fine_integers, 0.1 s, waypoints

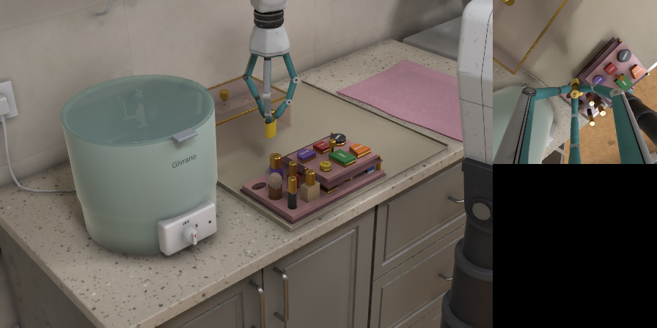R 521 -16 159, 0 0 -100, -100 -5 0, 13, tips 0 -14 198, 11 7 198, -11 6 198. Base. Camera -387 1062 879, 58 -63 -51, -75 -66 -4
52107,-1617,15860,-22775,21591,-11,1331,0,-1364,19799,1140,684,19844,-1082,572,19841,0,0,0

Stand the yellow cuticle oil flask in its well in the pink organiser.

51160,1095,15853,-20499,23765,5,61,0,177,19276,-1039,-679,18847,948,-761,18938,-2,24,2
